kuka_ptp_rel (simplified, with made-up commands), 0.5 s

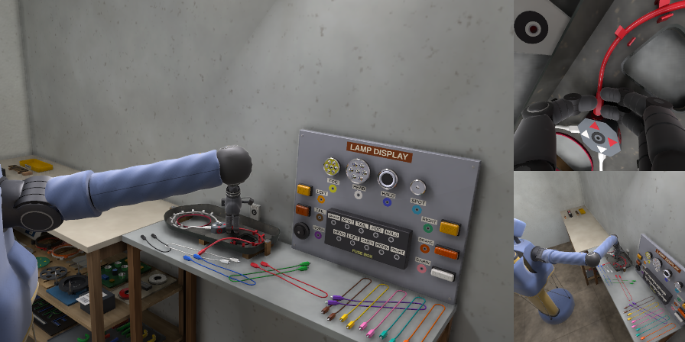R joints 28 105 -40 98 -62 6 -74, 550 -880 40, 27 -8 -96, -94 21 -28, 4, tips 0 -15 159, 15 11 161, -15 13 160. Torso joints 594. Base. Camera -1272 -596 832, 94 -19 -28, -19 -98 4

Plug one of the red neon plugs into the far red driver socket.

PTP_REL {A1 -0.03, A2 -0.22, A3 0.74, A4 1.39, A5 -0.61, A6 -0.85, A7 1.31}
GRIP(0.0)
SET_base({forward 0.0, left -0.1, turn_left -0.05})
